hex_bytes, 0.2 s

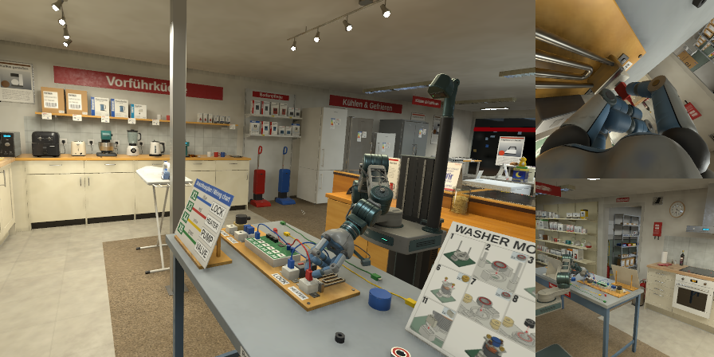R 152 395 848, -69 61 -40, -52 -79 -31, 0, tips 0 24 126, 16 0 155, 0 -18 91, -17 0 154. Base. Camera 467, 1 15 99, 100 -5 0

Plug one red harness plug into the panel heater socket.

8017F8809800800800FFF800800800800800800800800800800800800800800800
